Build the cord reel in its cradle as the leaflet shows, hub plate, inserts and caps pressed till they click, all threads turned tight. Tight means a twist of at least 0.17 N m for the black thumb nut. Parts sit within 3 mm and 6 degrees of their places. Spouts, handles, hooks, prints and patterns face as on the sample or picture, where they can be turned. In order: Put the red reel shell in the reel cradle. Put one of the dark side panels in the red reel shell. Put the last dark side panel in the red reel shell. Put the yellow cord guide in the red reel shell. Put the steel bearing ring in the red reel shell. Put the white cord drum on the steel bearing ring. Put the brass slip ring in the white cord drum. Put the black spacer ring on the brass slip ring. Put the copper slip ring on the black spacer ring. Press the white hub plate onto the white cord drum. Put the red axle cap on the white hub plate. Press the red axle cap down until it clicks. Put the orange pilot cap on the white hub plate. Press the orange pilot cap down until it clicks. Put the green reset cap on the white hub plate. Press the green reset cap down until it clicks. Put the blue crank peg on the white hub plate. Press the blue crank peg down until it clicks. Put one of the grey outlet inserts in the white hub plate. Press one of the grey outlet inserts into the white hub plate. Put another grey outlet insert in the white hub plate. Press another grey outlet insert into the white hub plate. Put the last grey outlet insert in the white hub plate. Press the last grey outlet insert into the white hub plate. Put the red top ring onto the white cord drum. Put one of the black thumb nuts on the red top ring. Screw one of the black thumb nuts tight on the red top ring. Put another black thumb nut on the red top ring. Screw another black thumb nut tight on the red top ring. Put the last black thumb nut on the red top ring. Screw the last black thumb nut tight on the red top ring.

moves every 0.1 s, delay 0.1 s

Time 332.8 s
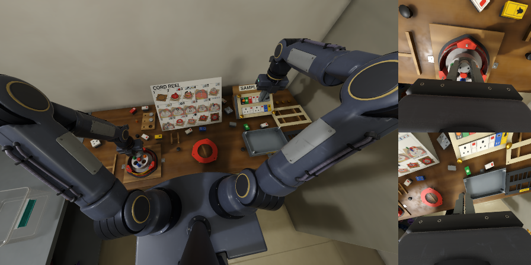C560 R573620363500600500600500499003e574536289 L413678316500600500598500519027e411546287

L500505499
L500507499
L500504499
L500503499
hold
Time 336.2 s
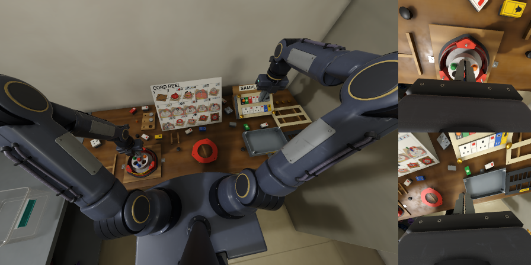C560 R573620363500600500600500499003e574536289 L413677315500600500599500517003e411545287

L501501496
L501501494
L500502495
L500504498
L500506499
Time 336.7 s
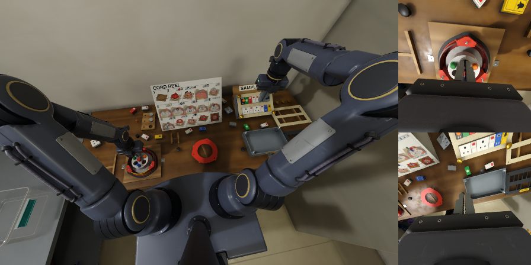C560 R573620363500600500600500499003e574536289 L414678314500600500599500516003e412545287

L500508498
L500511498
L500513498
L500514497
L500515497
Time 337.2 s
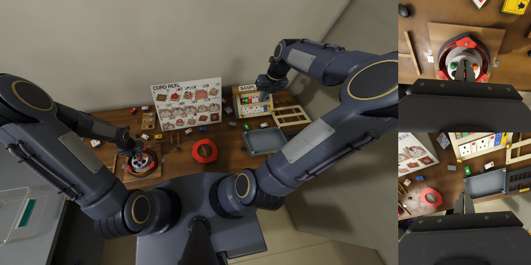C560 R573620363500600500600500499003e573536289 L413679315500600500599500516003e411546289

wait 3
L500509497
L500502497
L500487498
L500473500
L500472505
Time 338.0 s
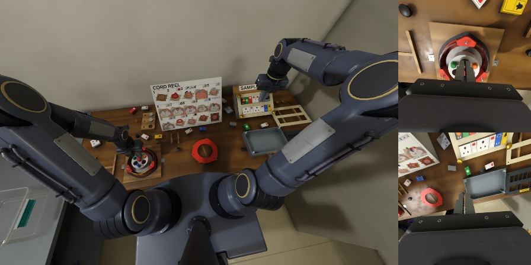C560 R573620363500600500600500499003e574536289 L414675314500600499599500517003e412545286

L501480509501501500500
L500491510500505500500
L500496509500510500500
L500500511500514500500
L500501518500517500500
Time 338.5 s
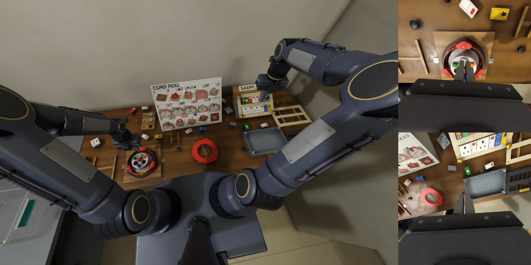C560 R573620363500600500600500499003e574536289 L414668319500600500600500506003e412541279

L501503522500518500500
L501503525500519500500
L501503525500519500500
L500503526501519500536
L500504525501518500500
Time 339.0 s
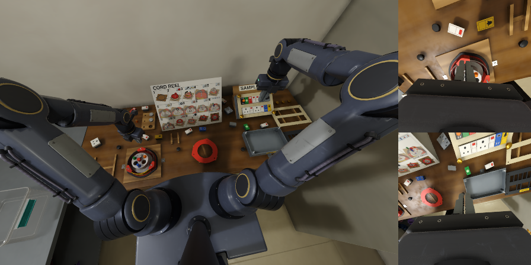C560 R573620363500600500600500499003e574536289 L414669332500600500596500472003e409546286

L501504526500519500500
L501503526500519500500
L501503525500518500500
L501503525501519500500
L500503525501519500500
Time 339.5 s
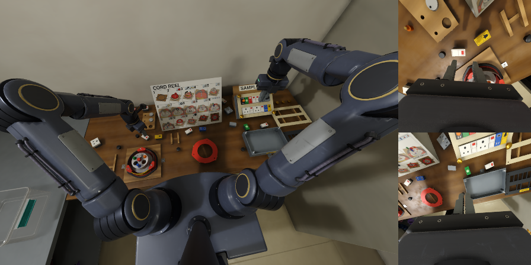C560 R573620363500600500600500499003e574536288 L415671347500600499580500440039e407554294

L500503525500518500500
L501503525500518500500
L501503525501519500500
L501503525501519500500
L500503525500519500500
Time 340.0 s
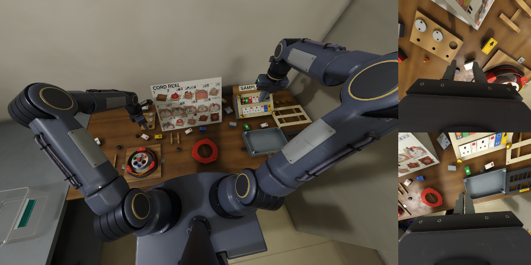C560 R573620363500600500600500499003e574536288 L415673361500600500553500415039e405562302

L500503525500518500500
L501503525501518500500
L501503524501518500500
L501503521500518500500
L500503516500516500500
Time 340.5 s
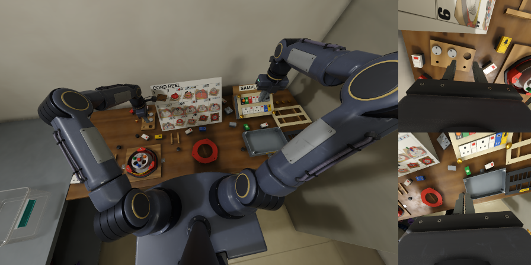C560 R573620363500600500600500499003e574536288 L415675375500600500521500402039e405573309

L500502510501514500500
L500502505501511501500
L501506507
L501511511500502500500
L500515509
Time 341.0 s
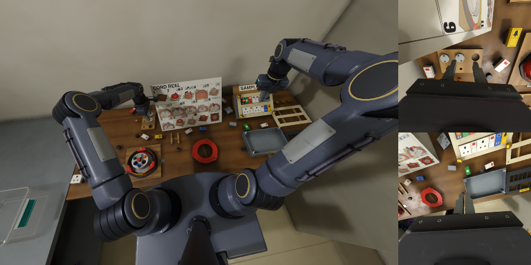C560 R573620363500600500600500499003e574536288 L415678381500600500501500400039e406579313

L500517505
L500512501
L500507499
hold
L499501499
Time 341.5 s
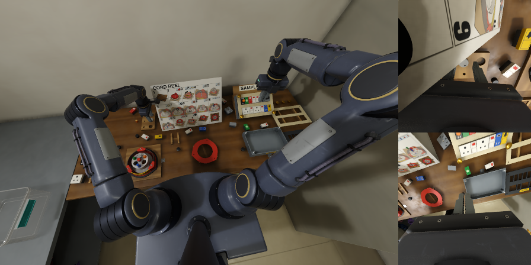C560 R573620363500600500600500499003e574536288 L415685383500600500501500400039e407585316

hold
hold
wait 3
L500502499500499500500
L500507500500498500500
L500511500
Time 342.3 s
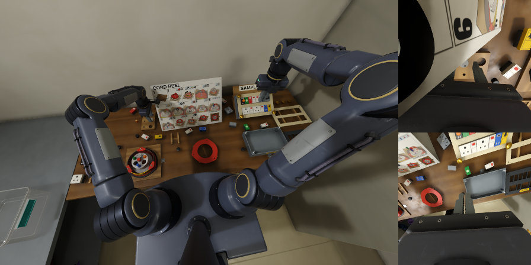C560 R573620363500600500600500499003e574536288 L415686383500600500502500400039e407586317

L499514500500499500500
L499512500
L500508499
L499503499
hold
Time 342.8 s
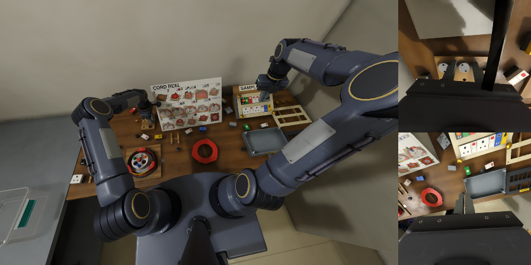C560 R573620363500600500600500499003e574536288 L415692384500600500503500400039e407590318

L500499499
L500499499501499500484
hold
L500499499500500500500
hold
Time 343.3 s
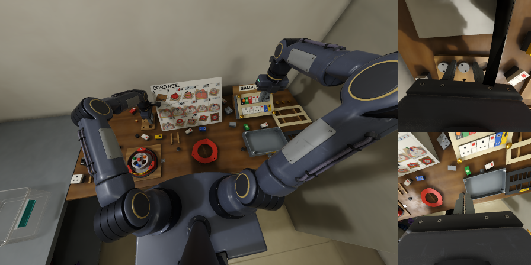C560 R573620363500600500600500499003e574536288 L415692384500600500504500400039e407590318

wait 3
L500499499500500500495
hold
hold
L500494499e497500498
L500486499
L500474499
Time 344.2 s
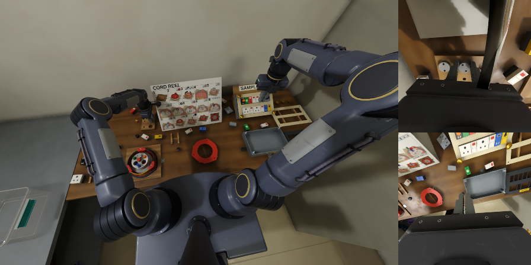C560 R573620363500600500600500499003e574536288 L415690384500600500504500400027e407590318

L500465499
L500464499
L500469498
L501479491500501500500
L502489482500503500500
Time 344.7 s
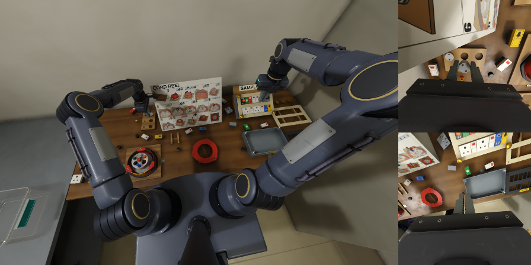C560 R573620363500600500600500499003e574536288 L415674383500600500503500400027e406580314

L502494470500504500500
L503495460500506500500
L504494452500507500500
L504494449500507499500
L504494448499507499500
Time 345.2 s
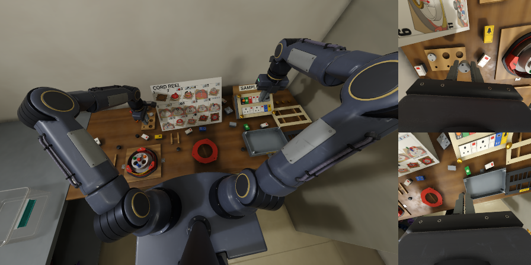C560 R573620363500600500600500499003e574536288 L417671364500600501493501400027e402567303

L504494447499507500500
L505495447499508500500
L505495447500508500500
L505494447500507500500
L504494447499507500500
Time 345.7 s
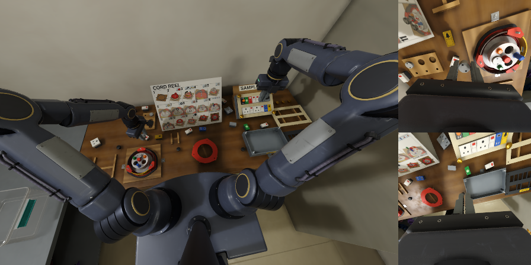C560 R573620363500600500600500499003e574536288 L420668336500600501479501402027e400553287

L505494447499508500500
L505495449500508500500
L504495455500506500500
L503496464499505500500
L502501477499503499500
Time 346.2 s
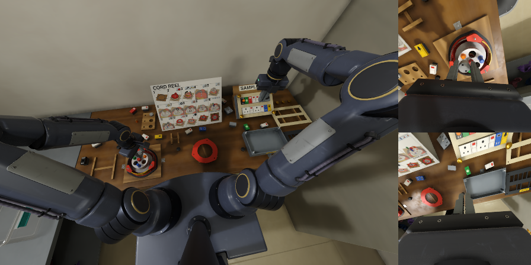C560 R573620363500600500600500499003e574536289 L422665310500600501467501406027e402542271

L501506487500502499500
L500512495500501500500
L500516498e493510517
L500513500
L500508499
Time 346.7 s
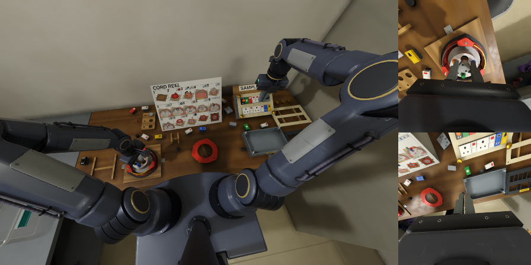C560 R573620363500600500600500499003e574536289 L422671305500600500464500407027e401544271

L500505499
L500504499
L500502500
hold
L500500499
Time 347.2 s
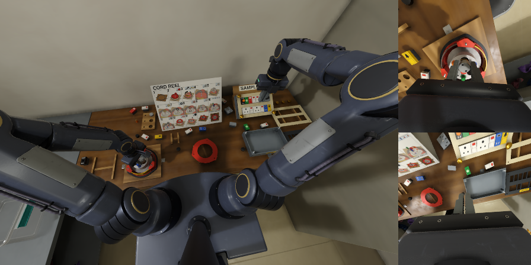C560 R573620363500600500600500499003e574536289 L422673305500600500464500407027e400546275

hold
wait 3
L500501498500499500500
L500503498
L500506499500499500500
L500507499
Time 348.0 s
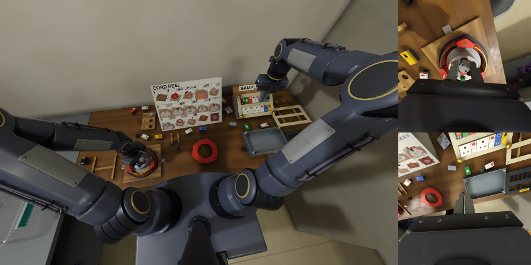C560 R573620363500600500600500499003e574536289 L422674305500600500465500406027e400546276

L500505499
L500503499
L500502499
L500502499
L500502499
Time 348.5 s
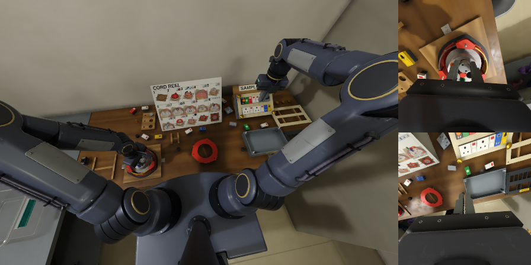C560 R573620363500600500600500499003e574536289 L422677305500600500466500406027e400548279

L500502499
L500502499
L500503499
L500505499
L500506499
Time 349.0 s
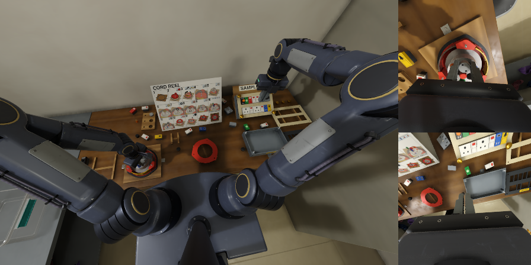C560 R573620363500600500600500499003e574536289 L422679305500600500466500406027e400548280

L500504499
L500502499
L500501499
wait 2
L500501499500500500510
L500501499500500500505
hold
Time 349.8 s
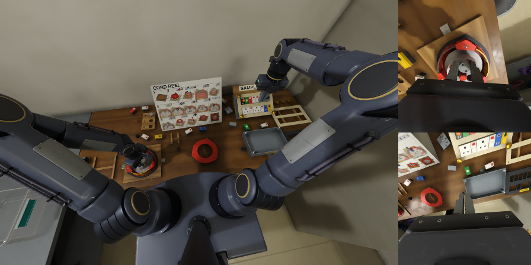C560 R573620363500600500600500499003e574536289 L422680305500600500466500406027e400550283

hold
hold
hold
hold
hold
L500496499
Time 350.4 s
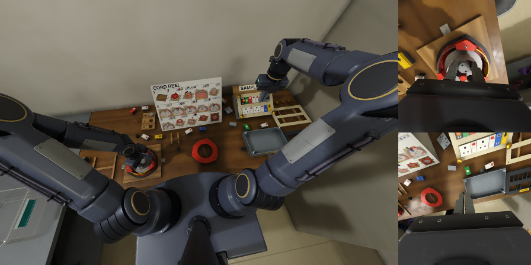C560 R573620363500600500600500499003e574536289 L422680305500600500466500406032e400550283

L500493499
L500492498
L500492499
L500495499
hold
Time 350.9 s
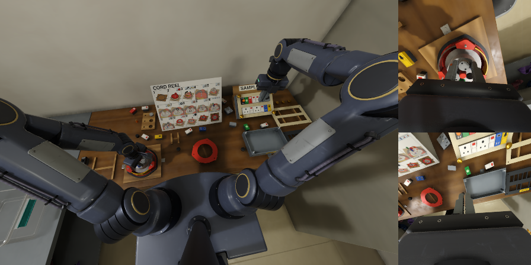C560 R573620363500600500600500499003e574536289 L422677305500600500466500406032e400548280

hold
L500499500500500500474
hold
hold
L500500499
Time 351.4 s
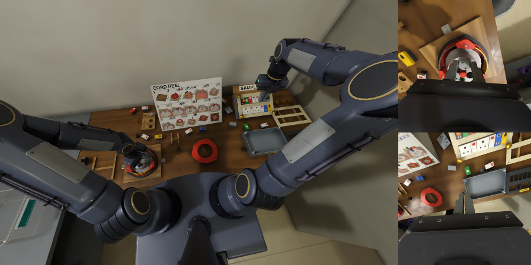C560 R573620363500600500600500499003e574536289 L422677305500600500466500406025e400548279

hold
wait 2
L499500499
L497500500
L496500501
L496501501
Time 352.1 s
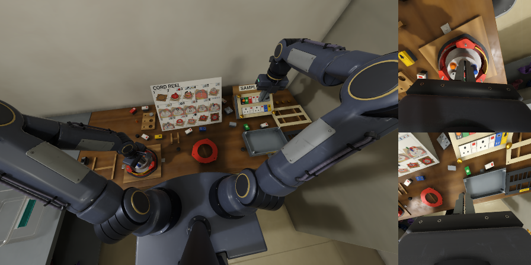C560 R573620363500600500600500499003e574536289 L422677305500600500466500406003e400548279

L498502500
L500504499
L500506499
L499508499
L499511499
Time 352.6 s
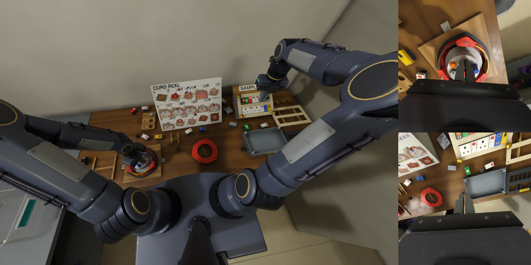C560 R573620363500600500600500499003e574536289 L421678305500600500466500406003e399549280

L499513499
L499514499
L499515499
L499516499
hold
